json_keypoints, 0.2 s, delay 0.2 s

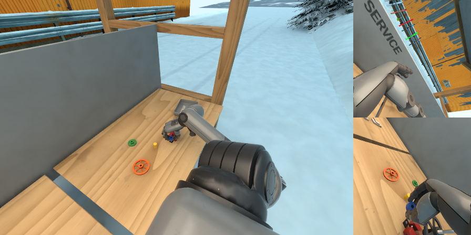R 355 -506 125, 9 -10 -99, 91 42 4, 20, tips 16 29 123, 25 65 124, 6 66 124, -14 43 57. L 532 320 628, 31 -95 10, -92 -27 30, 96, tips 17 13 122, 29 -106 123, 6 -107 125, -18 -107 121. Base. Head -62 41. Camera 90 -74 706, 36 -67 -65, -88 -47 0
{"right": {"points": [344.1, -493.3, 243.6, 337.0, -514.3, 124.0, 373.0, -497.5, 125.5], "thumb": [15.9, 29.0, 123.0], "index": [25.1, 64.6, 123.6], "middle": [5.6, 66.0, 124.3], "ring": [-13.6, 43.1, 56.6]}, "left": {"points": [495.4, 433.5, 616.8, 479.3, 304.3, 645.5, 585.5, 335.5, 610.9], "thumb": [16.8, 12.7, 121.9], "index": [29.1, -106.0, 123.5], "middle": [5.6, -106.9, 124.6], "ring": [-18.0, -107.0, 121.0]}, "base": [0.0, 0.0, 0.000], "head": [-1.077, 0.707]}

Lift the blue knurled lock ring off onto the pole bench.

{"right": {"points": [350.7, -491.9, 179.5, 339.0, -495.6, 59.5, 363.5, -491.2, 59.5], "thumb": [17.7, 47.0, 117.8], "index": [25.1, 58.8, 122.0], "middle": [5.6, 56.2, 120.9], "ring": [-13.5, 43.3, 56.7]}, "left": {"points": [495.7, 433.3, 616.6, 479.7, 304.1, 645.3, 585.9, 335.3, 610.7], "thumb": [16.8, 12.6, 122.0]}}
